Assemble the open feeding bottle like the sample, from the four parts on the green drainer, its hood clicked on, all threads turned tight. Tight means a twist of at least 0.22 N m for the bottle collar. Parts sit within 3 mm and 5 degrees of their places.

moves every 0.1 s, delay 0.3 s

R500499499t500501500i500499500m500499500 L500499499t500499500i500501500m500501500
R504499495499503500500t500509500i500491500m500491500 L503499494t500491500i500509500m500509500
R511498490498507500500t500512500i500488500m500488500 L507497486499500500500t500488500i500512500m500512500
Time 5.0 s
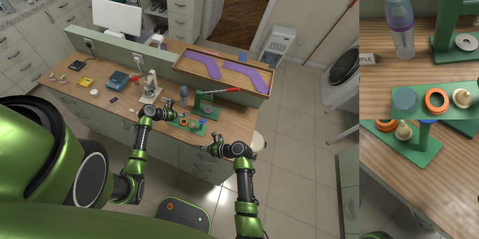C557 R543702344486575564594490532126t500425646i512574647m488574647e558654228 L499691393538558572586508449126t500575645i512426647m488426647e456654276

R522496485496513501500t500511499i500489499m500489499 L513496474499500499500t500489500i500511500m500511500
R533494482495518501500t500510499i500490499m500490499 L518494464498500499500t500489500i500511500m500511500
R541493486494522502500t500511500i500489500m500489500 L523494455498500498500t500489500i500511500m500511500
R546492494493523502500t500512500i500488500m500488500 L527492449497500498500t500489500i500510500m500510500
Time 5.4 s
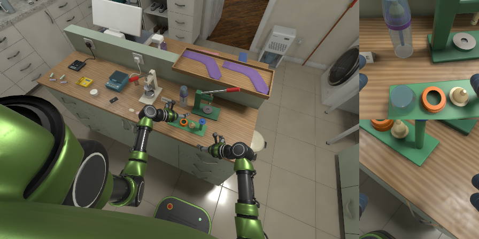C557 R547702341490577563596491525108t500437646i512562647m488562647e558654224 L501691389538558572586507449109t500564646i512438647m488438647e456654272

R547493505493524503500t500512500i500488500m500488500 L528493448497500498500t500491500
R545493515493524503500t500512500i500488500m500488500 L527494450497500498500t500498500i500502500m500502500
R540494522494523504500t500512500i500488500m500488500 L523495456t500491500i500507500m500507500
R533494524495521504500t500512500i500488500m500488500 L519496462498500498500t500479498i500517499m500517499
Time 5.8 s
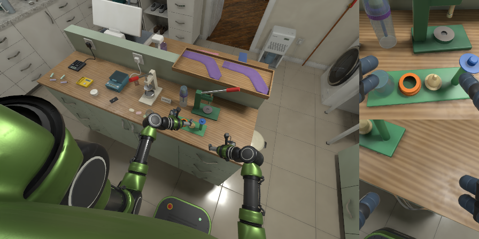C557 R562699339504582558600495500080t500451645i512548647m488548647e557654223 L510689374539560570586504449084t500551646i512449647m488449647e453654260

R526496521496517503500t500512500i500488500m500488500 L515497469t500495500i500504500m500504500
R520498516497514502500t500512500i500488500m500488500 L512498475498500499500t500509500i500495500m500495500
R513499510498509501500t500512500i500488500m500488500 L508499482i500491500m500491500
R507499505t500512500i500488500m500488500
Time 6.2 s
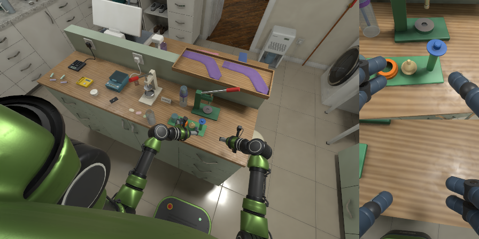C557 R575698346514586550597499475051t500465646i512534647m488534647e559654231 L517687360539561569586501449059t500537645i512460647m488460647e448652250

Rt500503500i500499500m500499500
Rt500510497i500492498m500492498 L500499499
Rt500504500i500495500m500495500
Rt500504500i500496500m500496500
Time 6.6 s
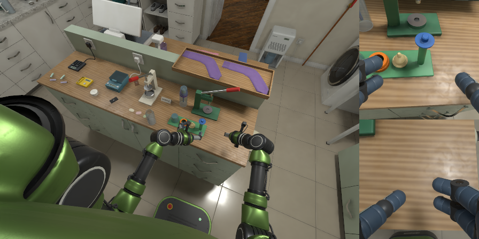C557 R578698349516587547594500467026t500478646i512522647m488522647e561654235 L520687355540562568586501449081t500550646i512452647m488452647e447652248

Rt500500501
Rt500514494i500489496m500489496
R499498498t500501500i500499500m500499500 L500499498
Rt500508497i500494498m500494498
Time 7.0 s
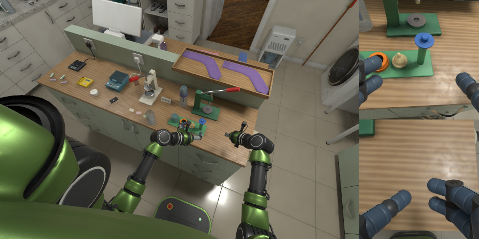C557 R578698349517587547594500467018t500483645i512517646m488517646e561654235 L520687355540562568586500449081t500550646i512452647m488452647e447652248

Rt500493503i500504502m500504502
hold
hold
B500501500
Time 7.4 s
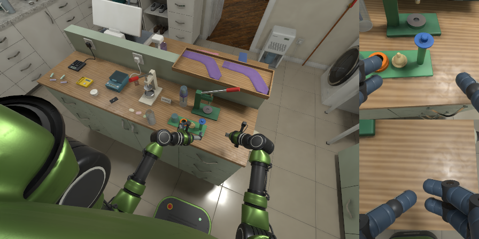C557 R578698349517587547594500467006t500489643i512512645m488512645e560654235 L520687355540562568586500449081t500550646i512452647m488452647e447652248

B500506500
B500515500
B500526500
L495500501500500499500 B499537500
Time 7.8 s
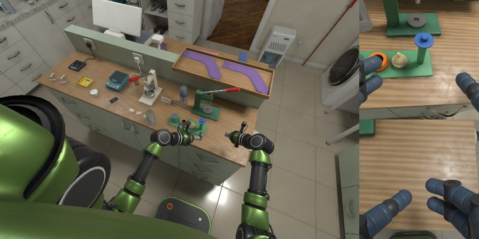C557 R578698349516587547594500467015t500483645i512516646m488516646e560654235 L519687355540562568586501449081t500550646i512452647m488452647e446652248

L494500501 B499546501
B499553501
B499558501
B499562500
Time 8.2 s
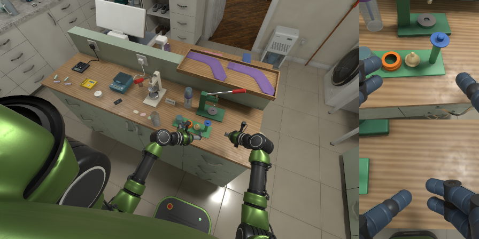C557 R577698349516587547594500467015t500483645i512516646m488516646e559654235 L518687356540562568586500449081t500550646i512452647m488452647e445652248

B499564500
B499565500
B499564501
B499561501
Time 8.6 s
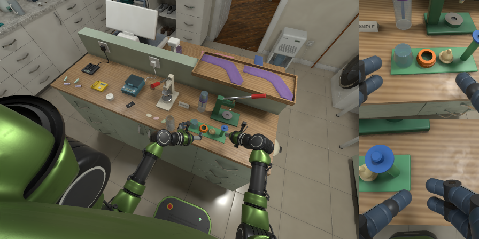C557 R578698349517587547594500467015t500483645i512516646m488516646e560654235 L520687355540562568586500449081t500550646i512452647m488452647e446652248

B499555501
B499549500
B500541500
B500532500
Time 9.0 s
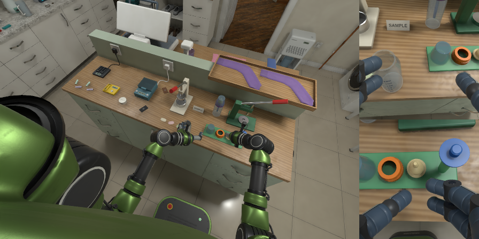C557 R579698349517587547594499467015t500483645i512516646m488516646e562654234 L520687355540562568586500449081t500550646i512452647m488452647e448652247

B500522501
B500511500
hold
hold
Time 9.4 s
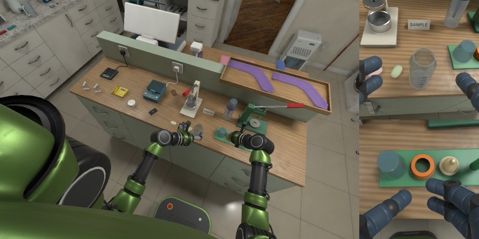C557 R579698349517587547594499467015t500483645i512516646m488516646e562654234 L521687355540562568586500449081t500550646i512452647m488452647e448652247

hold
hold
hold
R499499500499501500500 L497501500
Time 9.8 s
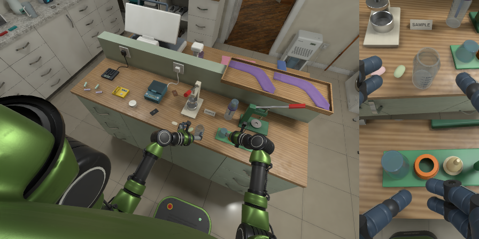C557 R578698349516587547594500467016t500483645i512516646m488516646e560654235 L519687355540562568586500449081t500550646i512452647m488452647e446652248

R507497501497504501500 L499507499
R518495503493508502500 L500515498
R530492505489513504500 L502521498
R538490507486517506500 L502525498
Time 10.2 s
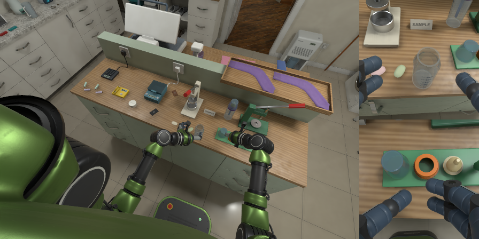C557 R579697349517587546594500466016t500483645i512516646m488516646e561654235 L520688355540562568586500449081t500550646i512452647m488452647e447652247

R543489508485519507500 L502522500
R543489509484519508500 L501518501
R544490509484519509500 L501511501
R544490508485519510500 L500505499
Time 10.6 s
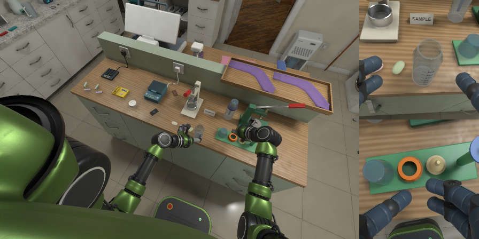C557 R591695351518594529586499450016t500483645i512516646m488516646e565652246 L520696355540562568586500449081t500550646i512452647m488452647e446652248

R541493507487518510500 L500501498500501500500
R537496506489516509500
R529500505491513508500
R521503503493510506500
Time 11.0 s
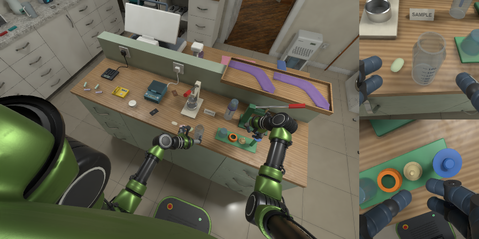C557 R606692354510599508573498432016t500483645i512516646m488516646e575647260 L520699355540562568586500449081t500550646i512452647m488452647e447652248

R511504502496506504500
R505502500
hold
L499499499
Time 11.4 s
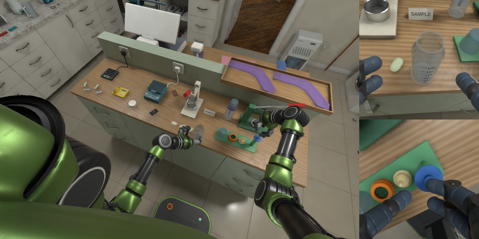C557 R614693355502600498564497423016t500483645i512516646m488516646e581642268 L520699355540562567586500448081t500550646i512452647m488452647e447652248

hold
L500501500501500499500
R500500495 L502508500504500497500
R502502490501500499500 L504516499509500494500
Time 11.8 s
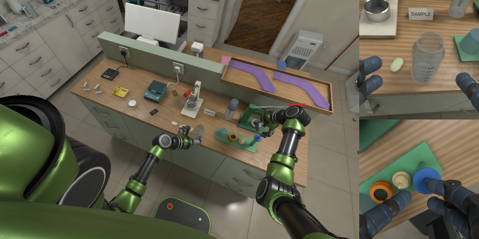C557 R614693355502600497563497422016t500483645i512516646m488516646e582641268 L520699355541562567586500448081t500550646i512452647m488452647e447652249

R502510489 L505525498513500492500
R501517492 L506531498516500490500
R500521496 L506534499517500490500
R500520498 L506533500517499490500
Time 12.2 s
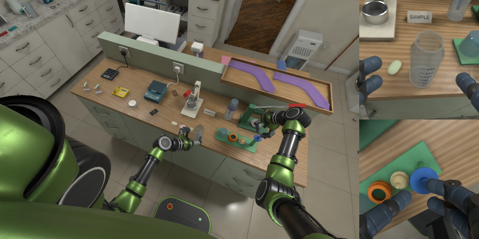C557 R615694353502600498563497422016t500483645i512516646m488516646e581643266 L522703355544553572586500448081t500550646i512452647m488452647e446652248

R501516499 L505529500515499491500
R500512499 L503523500512499493500
L502513499508500496500
hold
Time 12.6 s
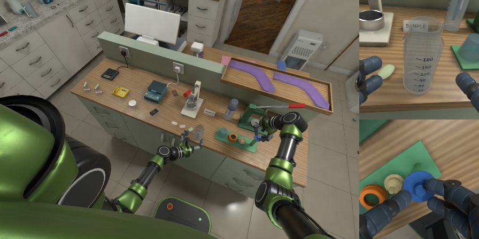C557 R615702352503600498563497423016t500483645i512516646m488516646e581643265 L524714355549533581586499449081t500550646i512452647m488452647e448653253

R499501498 L500500499
hold
hold
Rt500503500i500496500m500496500
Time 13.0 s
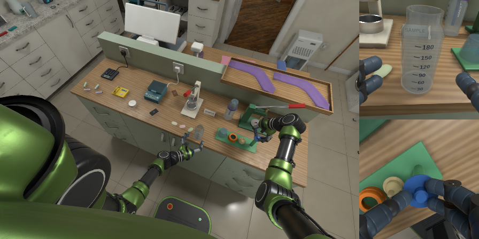C557 R615703352503600499563497422015t500484645i512516646m488516646e581643265 L525718355550526583586500449081t500550646i512452647m488452647e449653256

Rt500504500i500495500m500495500
Ri500495500m500495500
Rt500504501i500495500m500499500
Rt500499501i500495500
Rt500501500i500499500m500498500
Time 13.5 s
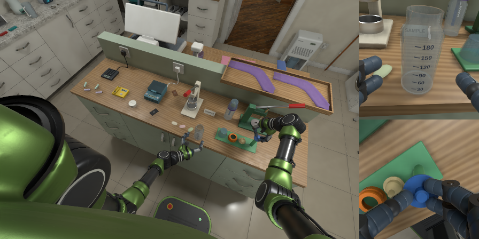C557 R615703352503600499563497422010t500486645i512512647m488513647e581643265 L525718356550526583586500448081t500550646i512452647m488452647e450653256

Rt500504498i500496498m500494498
Rt500509496i500494497m500491497
R500500498t500511495i500491496m500490496 L500500500
R500493499 L503503504502500499500
R500483499t500510496i500493497m500490496 L506506509503500498500
R500466499 L509509514504500497500
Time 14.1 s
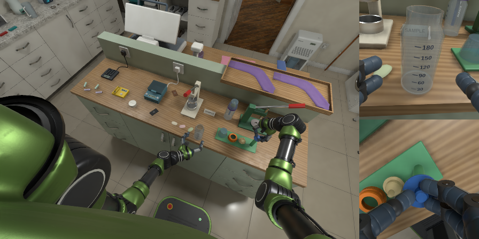C557 R615703352503600499563497422005t500488645i512509646m488512647e581643265 L525718356550526583586500448081t500550646i512452647m488452647e450653256

R499451499 L510510517505500497500
R499439499 L511509518
R498435500 L511507519
R494442501 L510505517
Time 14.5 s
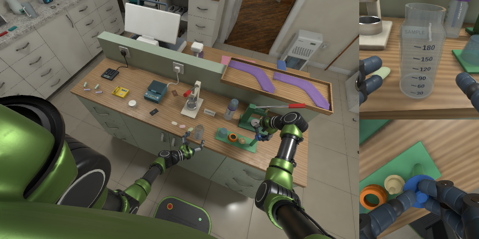C557 R615696352503600499563497422004t500489644i512508646m488512647e581643265 L527720359550522584586499448081t500550646i512452647m488452647e453654263

R486453502 L508503513
R470468505 L505502507
R454479508499499500500 L502500503
R443488510499498500500
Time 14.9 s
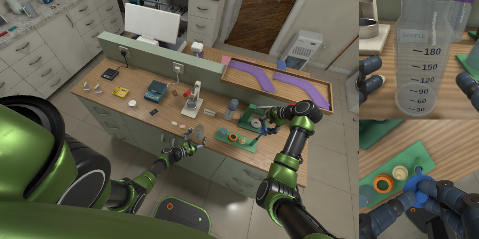C557 R614675353503600499563497422004t500489644i512508646m488512647e581642268 L531723365551519584586500448081t500550646i512452647m488452647e458654272

R439493511
R438496511500498501500
R438498511
R438499511501498501500
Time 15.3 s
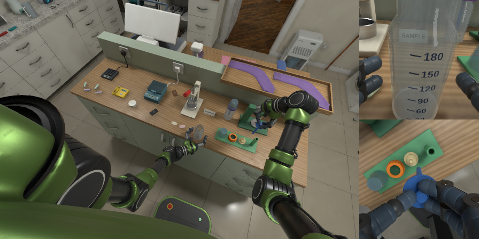C557 R599668356503600498564496423004t500489644i512508646m488512647e575642269 L532723367551519584586500448081t500550646i512452647m488452647e458654273

R439500511500498500500
R439501511500498500500
R439502511500498500500
R439503511
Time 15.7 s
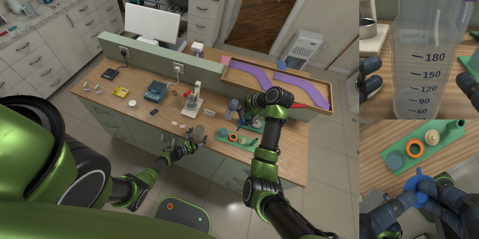C557 R578668360503600498566497425004t500489644i512508646m488512647e568643270 L532723367551519584586500448081t500550646i512452647m488452647e459654273

R440503511501498501500
R445503510
R450504509
R457504507500499500500
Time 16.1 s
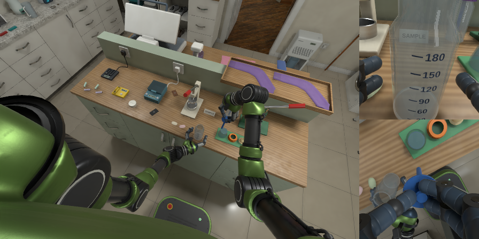C557 R557669364503600498567496426004t500489644i512508646m488512647e560643272 L532723367551519584586500448081t500550646i512452647m488452647e459654273

R463504506
R471503505
R479503503501499500500
R488502501
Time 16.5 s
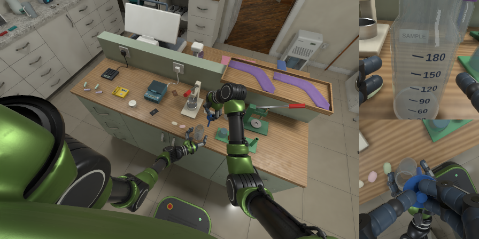C557 R540670368503600498568496427004t500489644i512508646m488512647e555641274 L532723367551519584586500448081t500550646i512452647m488452647e459654273

hold
hold
R500499499500500501500
hold
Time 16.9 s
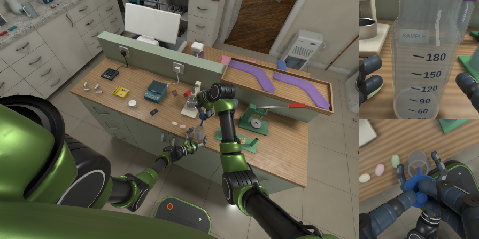C557 R533672369503600498569497428004t500489644i512508646m488512647e553641275 L532723367551519584586500448081t500550646i512452647m488452647e459654273

hold
R500506497
R500513496
R500523496
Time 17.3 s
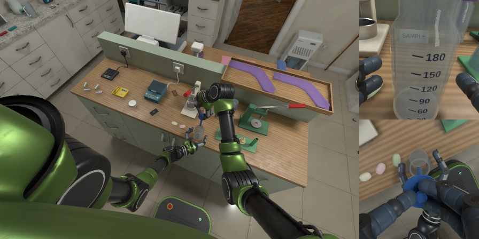C557 R533672369502600498569497428004t500489644i512508646m488512647e553641275 L532723367551519584586500448081t500550646i512452647m488452647e459654273

R500529497
R500535498
R501538499i500495498m500489495
R501537499
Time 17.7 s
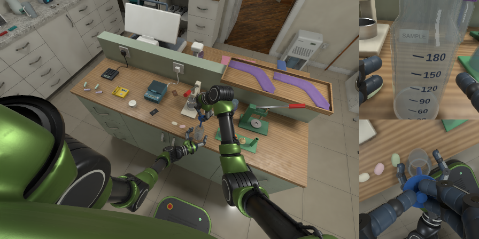C557 R533677369502600498569497428004t500489644i512508646m488512647e553642273 L532723367551519584586500448081t500550646i512452647m488452647e459654273

R501533498
R500527498
R500522498
R500517499
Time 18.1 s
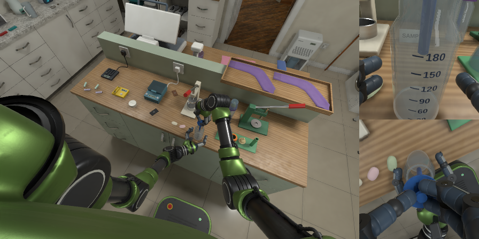C557 R533690369502600498569497428004t500489644i512508646m488511646e553643271 L532723367551519584586500448081t500550646i512452647m488452647e459654273

R500512499
R500507499
hold
hold
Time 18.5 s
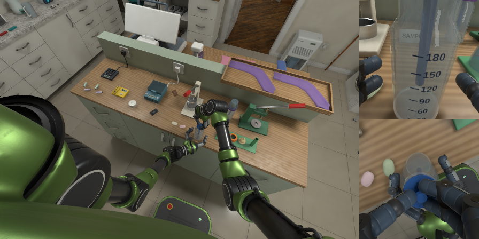C557 R533698368502600498569497428004t500489644i512508646m488511646e553643271 L532723367551519584586500448081t500550646i512452647m488452647e459654273

hold
Rt500505498i500497499m500495498 L500499498t500492500i500509500m500509500
Rt500501500i500499500m500499500 L499499497t500489500i500512500m500512500
R500499499t500498500i500502500m500501500 Lt500489500i500512500m500512500
R500498498t500497500i500503500m500503500 Lt500488500i500512500m500512500
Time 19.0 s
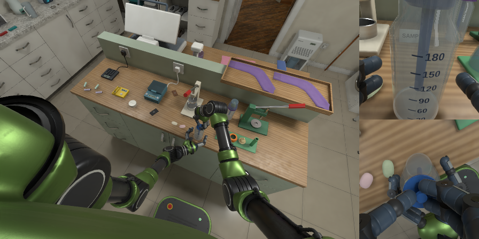C557 R533699369502600498569497428004t500489644i512508646m488512646e553643271 L532723367551519584586500448078t500549646i512453647m488453647e459654273

R501492498500500499500t500496500i500504500m500504500 Lt500497500i500502500m500502500
R503484498501501499500t500491500i500511500m500508500 Lt500486497i500510498m500510498
R514482496503505497500t500484501i500518500m500515500 Lt500474492i500519495m500520495
R528486492505508495500t500487501m500512500 Lt500465487i500527492m500528492
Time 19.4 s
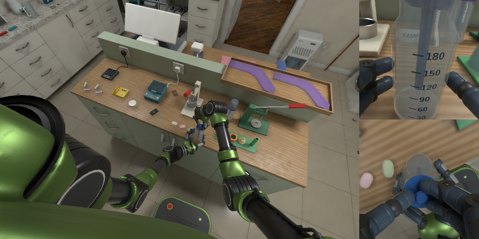C557 R533698368502600498569497428010t500485645i512511646m488515647e553643271 L532723366551519584586500448054t500537646i512466647m488465647e459654272

R543495489506512493500m500508500 Lt500467488
R552503487507514492500 Lt500466487i500529491m500530491
R557511487507515491500
R558515486507515490500
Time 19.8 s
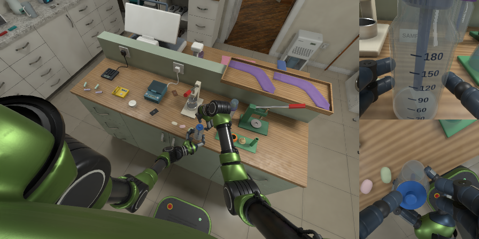C557 R541693367507600503563497422040t500471646i512528646m488528647e555646266 L532723366551519584586500448050t500533644i512466646m488466646e459654272

R558517487507515489500
R557519487507516488500
R556520487506516488500
R555521488506515488500
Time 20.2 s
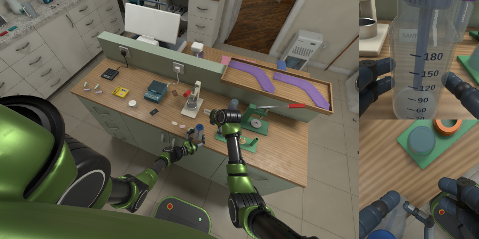C557 R561698363519598508547498412042t500470646i512529646m488529647e558649256 L532723366551519584586500448050t500533644i512466646m488466646e458654272

R551521489505514489500
R545521490504512490500
R538519492503511491500
R532517494502509492500
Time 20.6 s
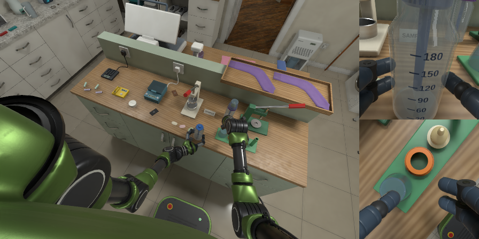C557 R580705359534594510530499405042t500470646i512529646m488529647e560651250 L532723366551519584586500448050t500533644i512466646m488466646e458654272

R524515496502507494500
R517513497501506495500
R510509498 L500499499
hold
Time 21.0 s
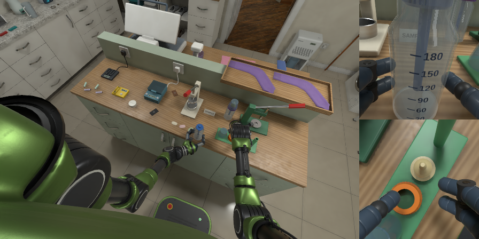C557 R593712357543590508519500402042t500470646i512529646m488529647e561651250 L532723366551519584586500448050t500533644i512466646m488466646e458654272

hold
hold
R502504499
R505509500501500500500
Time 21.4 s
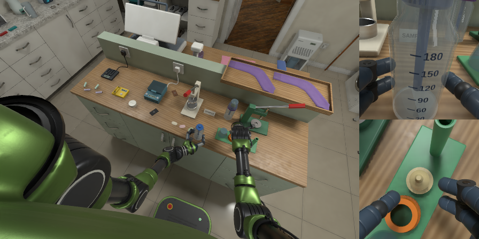C557 R595714357546589507516500401042t500470646i512529646m488529647e561651250 L532723366551519584586500448050t500533644i512466646m488466646e458654272

R508515500
R510518501
R510518501
R509516501
R507513500
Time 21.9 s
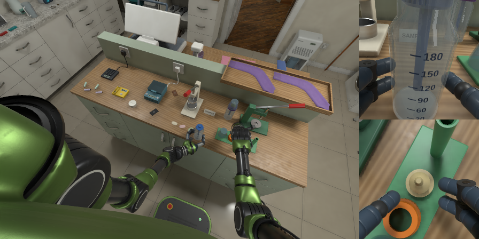C557 R597718357546589507515500401042t500470646i512529646m488529647e562651252 L532723366551519584586500448050t500533644i512466646m488466646e458654272

R505510499
R503506499
R501502499
hold
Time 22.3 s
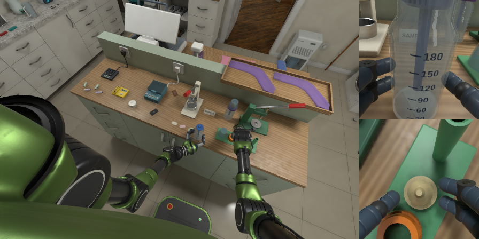C557 R600723357546589507515500401042t500470646i512529646m488529647e563650254 L532723366551519584586500448050t500533644i512466646m488466646e458654272

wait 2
R500499499500500499500t500504500i500497500m500496500
Rt500505500i500496500m500495500
Rt500505500i500496500m500495500
Rt500505500i500496500m500495500
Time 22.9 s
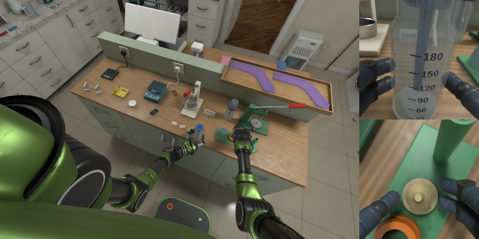C557 R601724358546589508515500401040t500471646i512529646m488528647e563650254 L532723366551519584586500448050t500533644i512466646m488466646e458654272

Rt500505500i500496500m500495500
Rt500505500i500496501m500495500 Lt500467488i500530491
Rt500501500i500496501m500499500
Ri500495500
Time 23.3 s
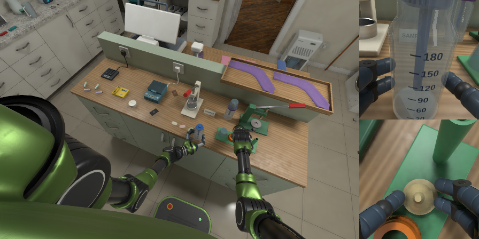C557 R601724358547588508516500401028t500477646i512524646m488522647e563650254 L532723366551519584586500448050t500533644i512466646m488466646e458654272

Ri500494500
Ri500494500
Ri500495500
Ri500494500
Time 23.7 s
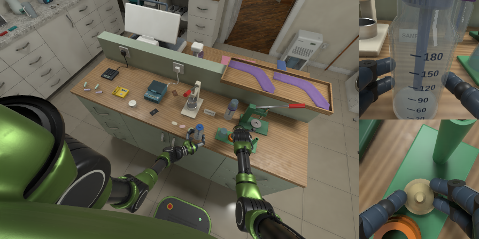C557 R601724358547588507516500401025t500478646i512518647m488522647e563650254 L532723366551519584586500448050t500533644i512466646m488466646e458654272

Rt500503499i500498499m500497499
Rt500507498i500496498m500495499
R499498499t500510497i500495497m500493498
R499492499t500510497i500494498m500492498
